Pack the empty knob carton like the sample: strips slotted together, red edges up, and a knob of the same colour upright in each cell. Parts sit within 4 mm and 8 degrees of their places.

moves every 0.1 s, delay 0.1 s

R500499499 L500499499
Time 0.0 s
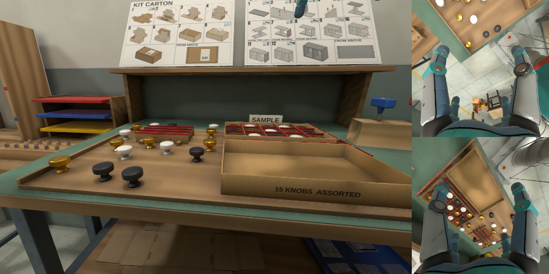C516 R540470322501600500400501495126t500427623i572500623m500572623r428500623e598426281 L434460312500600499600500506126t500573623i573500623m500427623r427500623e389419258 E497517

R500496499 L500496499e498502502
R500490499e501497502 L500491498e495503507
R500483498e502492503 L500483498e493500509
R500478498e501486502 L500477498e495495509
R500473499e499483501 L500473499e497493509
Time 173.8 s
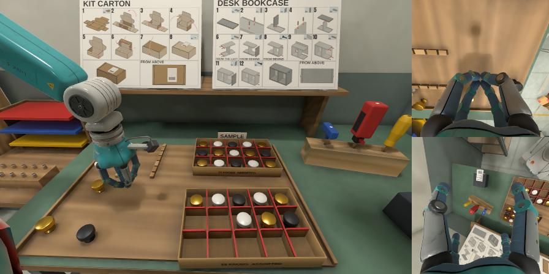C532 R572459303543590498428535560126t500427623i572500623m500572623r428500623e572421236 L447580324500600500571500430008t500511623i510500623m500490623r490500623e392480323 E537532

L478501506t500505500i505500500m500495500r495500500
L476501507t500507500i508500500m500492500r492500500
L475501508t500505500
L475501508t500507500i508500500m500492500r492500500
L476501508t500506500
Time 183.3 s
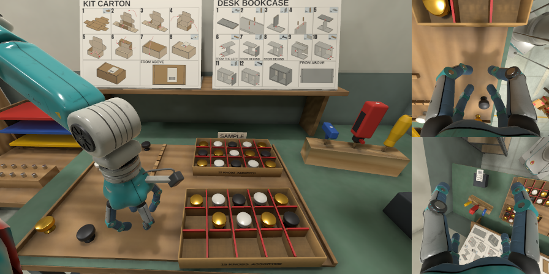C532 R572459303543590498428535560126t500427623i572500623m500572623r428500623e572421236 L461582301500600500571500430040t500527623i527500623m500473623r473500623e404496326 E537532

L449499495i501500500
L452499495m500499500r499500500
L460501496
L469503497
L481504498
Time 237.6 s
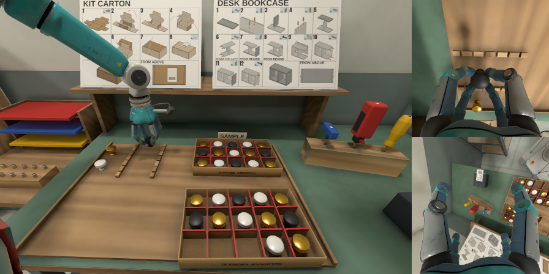C532 R572460303543590498428535560126t500427623i572500623m500572623r428500623e572421236 L450580370500600500571500429030t500521623i522500623m500478623r479500623e412478333 E537532

L534497461
L534497460
L534498460
L534498460e520503505
L535498460e525502506
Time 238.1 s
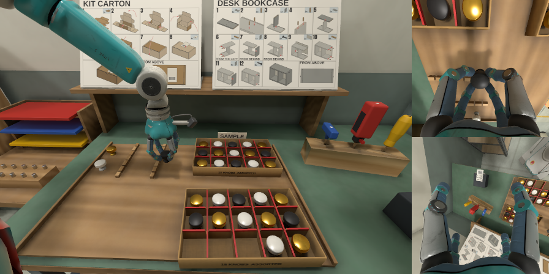C532 R572459303543590498428535560126t500427623i572500623m500572623r428500623e572421236 L467580351500600500571500429030t500521623i522500623m500478623r479500623e417477335 E537532

L534497460e526505505
L534497460499500500500
L534497461
L534498460
L534498460
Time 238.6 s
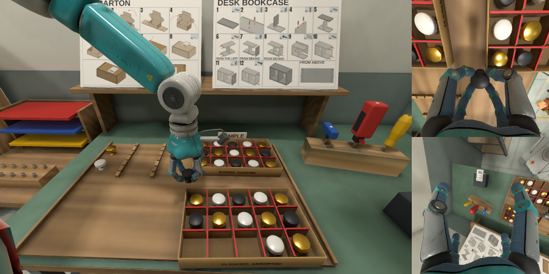C532 R573460304543590498429535561126t500427623i572500623m500572623r428500623e572422237 L489580329500600500570500429030t500521623i522500623m500478623r479500623e431481339 E537532

L534498460
L534497460
L534497460
L533498462e539511491
L531498464t500493497m501509496e539509489
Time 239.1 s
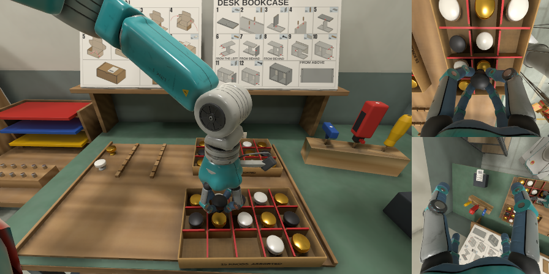C532 R573460304543590498429535561126t500427623i572500623m500572623r428500623e572422237 L508579307500600500570500429030t500521623i522500623m500478623r479500623e451488337 E537532

L526499469m501509496
L520500475m501509496
L513502484m501509497
L507504491m501509497
L502503496m501509497
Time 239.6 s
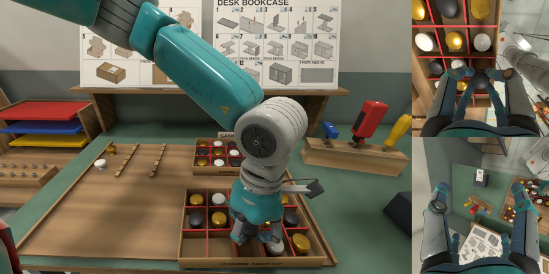C532 R573460304543590498429535561126t500427623i572500623m500572623r428500623e572422237 L519580295500600500570500429029t500521623i522500623m500478623r479500623e467493331 E537532

L500502499m501509497
Lm501509497
L499499499m501509496
Lm501509496
L499498500500499500500m501509496
Lm501509497
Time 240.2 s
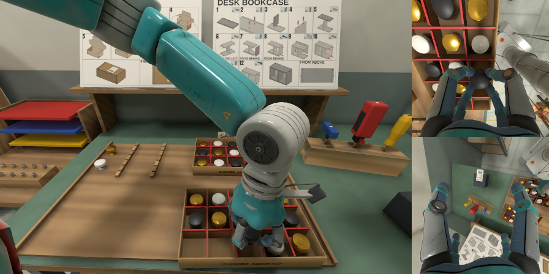C532 R573460304543590498429535561126t500427623i572500623m500572623r428500623e572422237 L520582294500600500570500429029t500521623i522500623m500478623r479500623e467494330 E537532

L500500499m502509497
L500507499m502509497
L499513498m502509497
L499515499m502509497
L499514499m502509497
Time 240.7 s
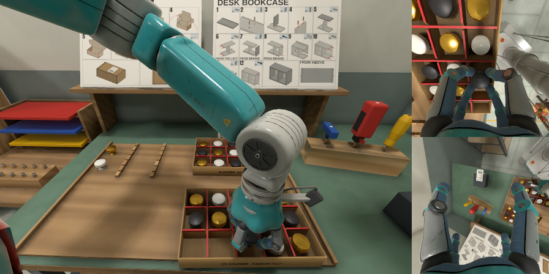C532 R573460304543590498429535561126t500427623i572500623m500572623r428500623e572422237 L520585294500600500571500429029t500521623i522500623m500478623r480500623e468496330 E537532

L499509499m502509496
L500504499t500495498i493500497m501507497r506500498
L500499499t500498499i497500499m500502499r502500499
Lt500501500i501500500m500499500r499500500
L499497500t500502500i502500500m500498500r498500500
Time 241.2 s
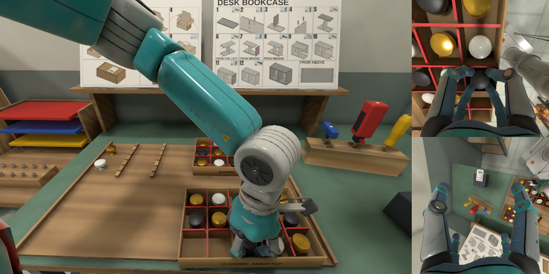C532 R573460304543590498429535561126t500427623i572500623m500572623r428500623e572422237 L520590294500600500571500429030t500521623i522500623m500478623r479500623e468500328 E537532

Lt500502500i502500500m500498500r498500500
hold
hold
hold
L500491499
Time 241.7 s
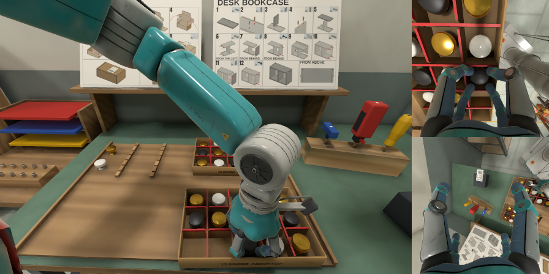C532 R573460304543590498429535561126t500427623i572500623m500572623r428500623e572422237 L519589294500600500571500429035t500524623i525500624m500476623r477500623e468499328 E537532

L499484500
L495484503r499500500
L488488506
L478492511
L470496517t500501500r499500500
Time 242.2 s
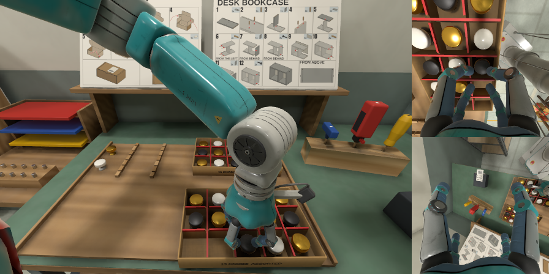C532 R573460304543590498429535561126t500427623i572500623m500572623r428500623e572422237 L516583296500600500571500429035t500524623i525500624m500476623r476500623e465495331 E537532

L461498522
L456499525m500499500r499500500e459486512
L454499526
L453498526t500501500i501500500r499500500
L452499526
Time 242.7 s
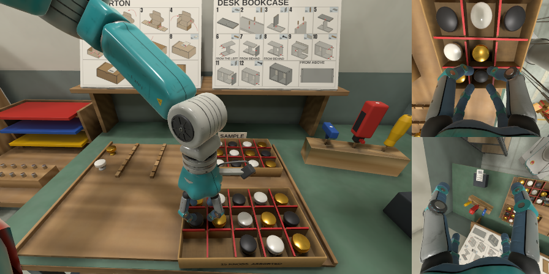C532 R573460304543590498429535561126t500427623i572500623m500572623r428500623e572422237 L494583309500600500571500429037t500525623i525500624m500475623r475500623e445489337 E537532

L453500527m500499500r499500500
L453499527e459483497
L453499527t500501500i501500500r499500500e462481495
L453499527e465481493
L453499527m500499500r499500500
